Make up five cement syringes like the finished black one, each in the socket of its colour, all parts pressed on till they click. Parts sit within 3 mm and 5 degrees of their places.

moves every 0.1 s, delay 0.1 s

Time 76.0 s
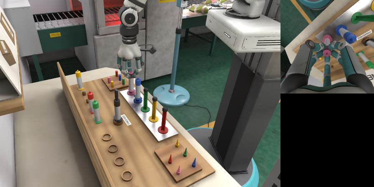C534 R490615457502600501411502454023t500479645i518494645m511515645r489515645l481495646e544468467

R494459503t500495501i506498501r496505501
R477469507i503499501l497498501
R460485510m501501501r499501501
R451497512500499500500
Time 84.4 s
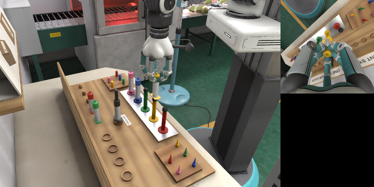C534 R515594411501600500411501454017t500484645i515495645m509513645r490513645l484495645e569454451

R501518501
R501528501
R501535501
R501536501i474507482m485477481l529506480
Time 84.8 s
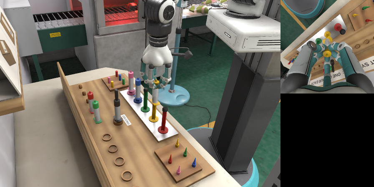C534 R515602411501600501411501454017t500484645i515495645m509513645r490513645l484495645e564458447

R502534502
R503535503t500519488i473508480m484477480r516478481l528509480
R503531502
R503524502
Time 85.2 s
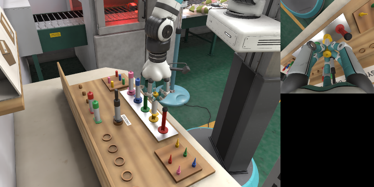C534 R515615411500600500411501454017t500484645i515495644m509513645r490513644l484495645e557465442

R503516503
R503516503
hold
hold
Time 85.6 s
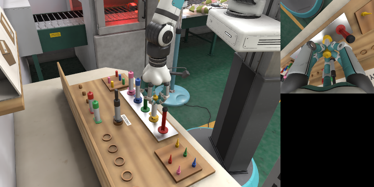C534 R515618410500600500411500454016t500484644i515495644m509512644r491513644l484496645e556467441

R502510502t500510495i486505492m491488492r509488492l515504492
R502504502t500501500i499500500m500499500r500499500l501500500
R501503502t500499500i501500500m501500500r500500501l501500500
R501502502r500500499l500500499
R501501502t500499499m500500499r500500499l500500499
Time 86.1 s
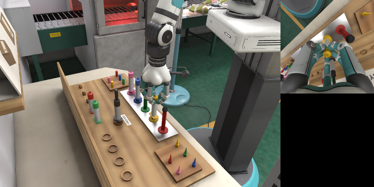C534 R515617410500600500411501454019t500482645i516495645m510514645r490514645l482495645e556467441

R501499501i500500499r500500499l499500499
R501491501t500495500i504498500m503504500r497504500l495499500
R501480501t500493501i508498501m504507501r495506501l493497501
R500465502t500493502i508498502m505507502r495507502l493497502
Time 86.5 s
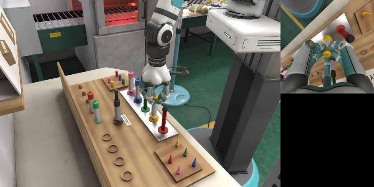C534 R515616410501600501411501454023t500480645i518494644m511515644r489516644l481495645e557466442

R496458502500501500500m503505502r497504502l496498501
R480463502500502500500l498499501
R463474501500502500500
R453484502500502500500
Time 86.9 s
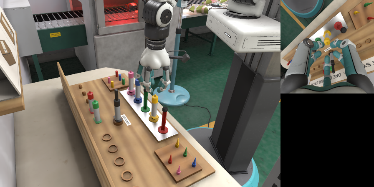C534 R512601411500600500410500455037t500473646i525492646m515521646r484522646l474492646e563459448

R450490502500502500500
R450495502500502500500
R451498502
R451502502500502501500
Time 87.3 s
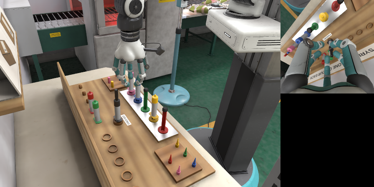C534 R490596411501600500409501458038t500473647i525492646m516522646r484522646l474492646e555464449

R451506502500502501500
R452512503500502501500
R456518502
R467524502500501501500
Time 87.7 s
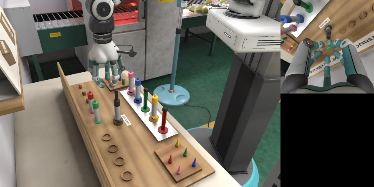C534 R469599412501600500408501460038t500473647i525492646m516522646r484522646l474492646e543476448

R479527502
R490521501499501501500
R497513501
R501505501
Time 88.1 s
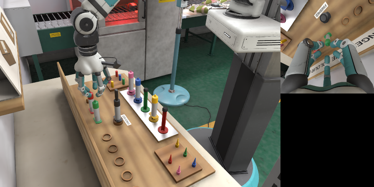C534 R458610412501600500408501462038t500473647i525492646m516522646r484522646l474492646e535489447

hold
hold
hold
hold
R501507500500498500500
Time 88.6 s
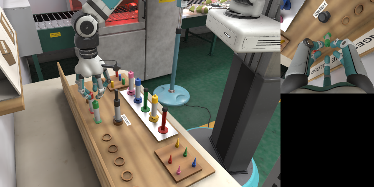C534 R458612412500600500408500462038t500473647i525492646m516522646r484522646l474492646e534490446

R501516500500496500500
R501523500500496500500
R500525500500496500500
R501519501500496501500
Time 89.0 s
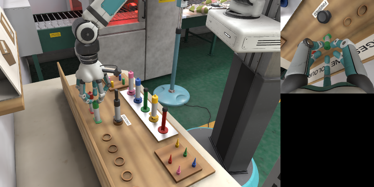C534 R458618411501600500409501458038t500473647i525492646m516522646r484522646l474492646e532494445

R501511501500496501500
hold
R501500501500499500500
hold
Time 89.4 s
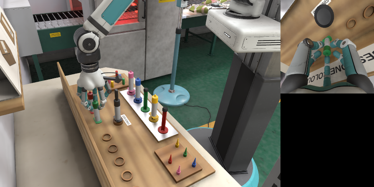C534 R458624411500600500411500454038t500473647i525492646m516522646r484522646l474492646e531497445

hold
R501500501t500502500i500500501m500499500l502500500
Rt500505500i496501500m498497500r502497500l505501500
Ri493502500m496494500r505494500l508502500
R501499501t500505500i495501500m494493500r506492500l505502500
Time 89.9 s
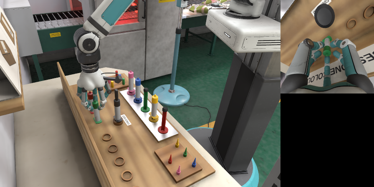C534 R458624411500600500412500453036t500475647i525492647m515521646r484521646l476492647e531498445

Rt500505500i495501500m497497500r503496500l505502500
R501500501t500505500i495501500m497496500r503496500l504501500
Rt500503499i495502498m498496498r502496498l506502498
R501498501t500510494i485505491m491487491r509487491l516505491
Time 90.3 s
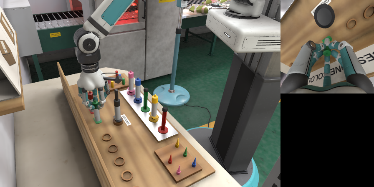C534 R458624411500600500412500453022t500481647i519494647m511515646r489515647l482494647e531498445

R501493501t500514491i481507487m488483487r512483487l520507487
R501485501t500512493i483505490m489486490r511485490l518506489
R501473501t500513492i482506489m489485489r511484488l520506487
R503464503t500513492m488484488r512483488
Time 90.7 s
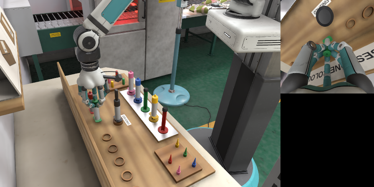C534 R458622411500600500412500453017t500483645i516495645m510513645r491514645l484495646e532496445

R514460511t500514492l521505487
R526462521
R532467531500499500500t500515491i480506487m487483487r512482486l522506486
R534472536t500517490i477507485m485481484r514480484l525507483
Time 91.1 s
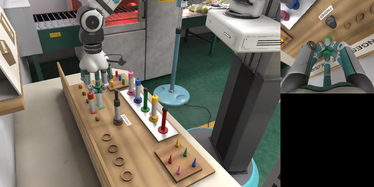C534 R463606416500600500412500453017t500483645i516495645m510513645r491513645l484495646e538481449

R539475531t500519488i475508482m484478481r516477481l527508480
R544476520t500520487i473508481m483477480r516477480l528508479
R548478503m483478481
R549481490
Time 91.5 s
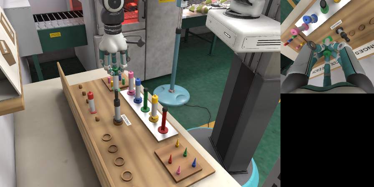C534 R480595428499600500412499452017t500483645i516495645m509513645r491513645l484495645e551464456

R544486487500499499500t500518489i477507484m485481484r514479483l526507482
R536491492t500519488i475507482m484479482r515478481l527507480
R525496497t500520487i474508481m483478481r516477480l528508479
R515500501t500515492i480506488m487484488r512482487l522506486
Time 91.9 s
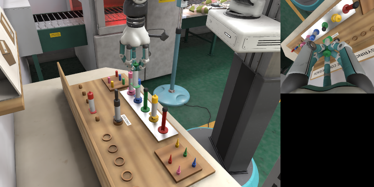C534 R498589423499600500412500452017t500483645i516495645m509513645r491513645l484495645e563455457

R507501502t500514492i482505489m488485489r511484488l520505487
R503500501
hold
hold
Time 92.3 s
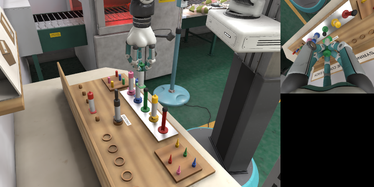C534 R502590423500600500412500452017t500483646i516495645m509513645r491513645l484495645e565454457

hold
R507500505501500500500
R513502508
R514504507
R510506506
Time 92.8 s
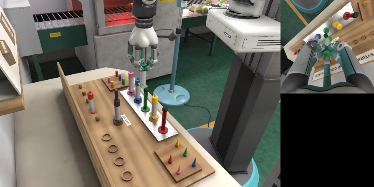C534 R505590425500600501412501452017t500483646i516495645m509513645r491513645l484495645e566453458

R505507504
R502508502
R501508501
R501510501i481504488
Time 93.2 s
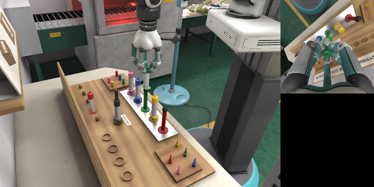C534 R507593426500600501412501452017t500483646i516495645m509513645r491513645l484495645e566454457

R501518501500501500500
R501528501
R501534501500500500500
R501536501
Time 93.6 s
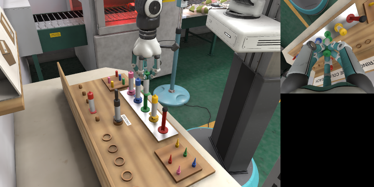C534 R507602426500600501412501453017t500483646i516494645m509513645r491513645l484495645e561457454

R502534502t500516491i480505488m488483488r512483487l522506486
R503533502t500517489i477508484m486480484r514480484l524508483
R502528502t500519488i474509481m484478481r516478481l527509480
R503522502t500520487i473509480m483477480r517477480l528509479
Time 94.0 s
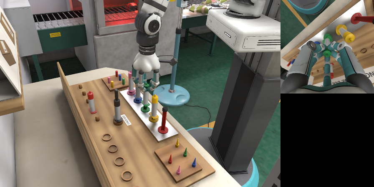C534 R507615426500600501412501452017t500483645i516494645m509513645r491513645l484495645e553465450

R504515502
Rr516477481
hold
hold
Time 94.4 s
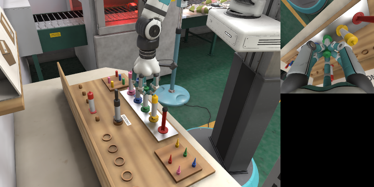C534 R507618426499600501412500452016t500483645i515495644m509512644r491513644l484496645e551467449

R502509502t500510495i486505492m491488492r509488492l515504492
R502504502t500501500i499500500m500499500r501500500l501500500
R501502502t500499500i501500500m501500500r501500500l500501500
R501501502r500500499l500500499
Rt500499499m500500499r500500499l500500499
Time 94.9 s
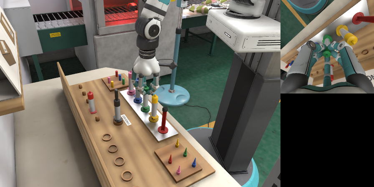C534 R507617426500600501412501452019t500482646i516494645m510513645r490514645l482495645e552466449

R501499501i500500499m500501500
R501490501t500495500i504499500m503504500r497504500l495499500
R501478501t500493501i508498501m505507501r495507501l493497501
R498464501t500493502i508498502m505507502r495507502l493497502
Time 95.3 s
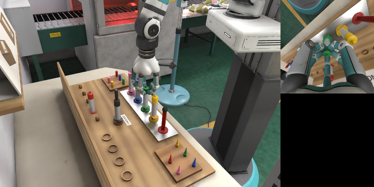C534 R507616426501600501412501452023t500479645i518494644m511515645r489515644l481495645e552465450

R492459502t500497501
R474470502t500499501i502499501r498502501l498499501
R457486502
R447499502
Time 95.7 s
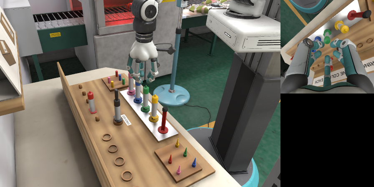C534 R502602426500600501412500452037t500473646i525492646m516521646r485522646l475492647e558459454

R446503501499501500500
R448506502
R449507502
R449510502
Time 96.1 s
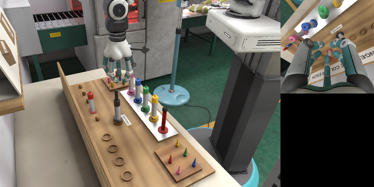C534 R479603426501600500412501453038t500473647i525492646m516521647r484522646l474492647e546469454

R450511502
R456512502
R464512502
R476510502
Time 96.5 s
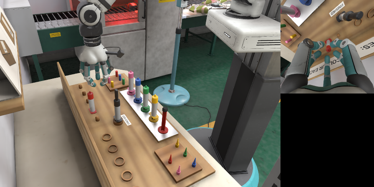C534 R457608427501600501412501453038t500473647i525492646m516521647r484522646l474492647e534484454

R488507501
R496504500
hold
R501499501
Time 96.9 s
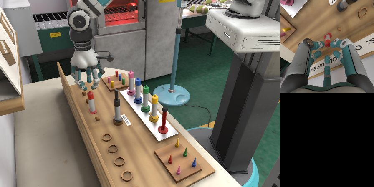C534 R450611427501600500412501453038t500473647i525492646m516522647r484522646l474492647e530491454

hold
hold
R501507501
R501515500
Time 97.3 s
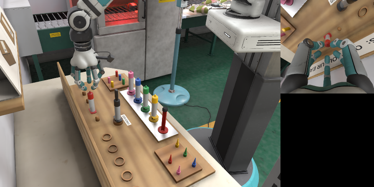C534 R450612427501600500412501453038t500473647i525492646m516522647r484522646l474492647e530491454

R501523500
R501525500500501501500
R501520501
R501510501
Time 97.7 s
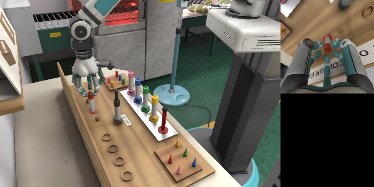C534 R450621427500600501411501454038t500473647i525492646m516522647r484522646l474492647e528497453

hold
R501500501
R501499501499500500500
hold
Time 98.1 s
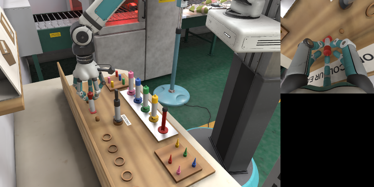C534 R450624427500600501411500454038t500473647i525492646m516522647r484522646l474492647e527499452

hold
R501499501t500502500m499499500r501499500l502500500
R501500501t500506500i496502500m497496500r503496500l505501500
Ri493503500m495493500r505494500
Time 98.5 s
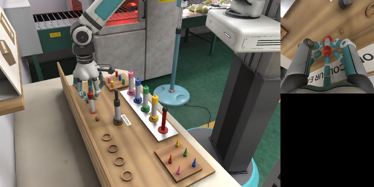C534 R450624427500600500411500454037t500474647i525492646m516521647r484521646l475492647e527499453

Rt500506500i491503500m497496500l505502500
Rt500505500i496501500m497496500r503496500l505502500
R501500501t500504500i496501500m497497500r502496500l505502500
Rt500504498i496501498m496495498r503496498l505502498
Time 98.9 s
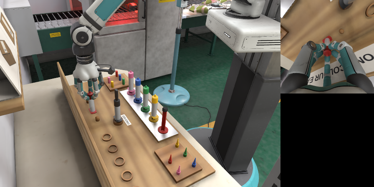C534 R450624427500600500411500454023t500482647i518494647m512516647r489516647l481494647e527499453

R501499501t500511494i485505492m490487491r509487492l515505491
R501494501t500517490i477507485m486480484r514480485l522507485
R501486501t500515491i480506487m487482486r512482487l520506487
R501475501i481506488m488484488r512483488l519506488
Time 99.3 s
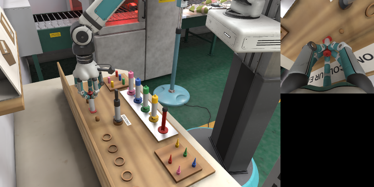C534 R450623427500600500411500454017t500484646i515495645m510513645r490514646l484495646e527499453

R503467500i482506489r511484488
R515465496i482506488m488484488r512483487
R530467492i481507488
R541473493500499500500l520505488
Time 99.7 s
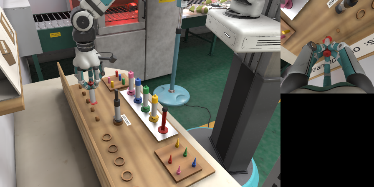C534 R454610425500600500411500454017t500484646i515495645m510513645r490514646l484495646e532489453

R546478496
R548482497
R549483497
R549484495
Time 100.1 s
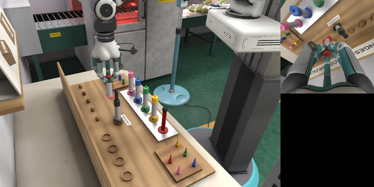C534 R474601423499600500412499453017t500484646i515495645m510513645r490514646l484495646e543473453

R548484490
R545485482
R541486475
R537487469500499499500
